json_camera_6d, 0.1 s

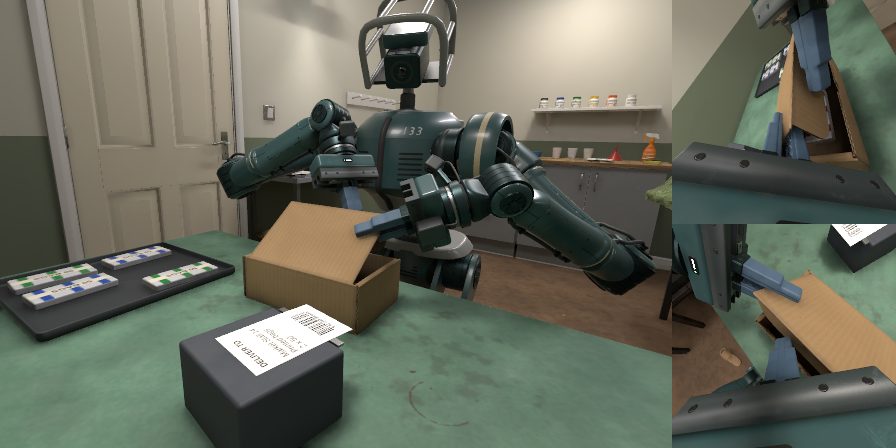R 34 -3 623, 21 93 -30, -91 8 -41, 0. L 44 14 556, -93 29 20, 35 67 65, 7. Base. Camera 1070, 2 -97 -24
{"right": {"position": [0.034, -0.003, 0.623], "rotation": [0.362, -0.361, -0.859, -0.907, 0.075, -0.414], "gripper": 0.000}, "left": {"position": [0.044, 0.014, 0.556], "rotation": [-0.054, -0.679, 0.732, 0.354, 0.673, 0.650], "gripper": 0.007}, "base": [0.000, 0.000, 0.000]}

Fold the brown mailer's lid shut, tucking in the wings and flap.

{"right": {"position": [0.032, 0.001, 0.622], "rotation": [0.361, -0.350, -0.864, -0.910, 0.073, -0.409], "gripper": 0.000}, "left": {"position": [0.044, 0.012, 0.559], "rotation": [-0.042, -0.688, 0.725, 0.356, 0.667, 0.654], "gripper": 0.000}, "base": [0.000, 0.000, 0.000]}
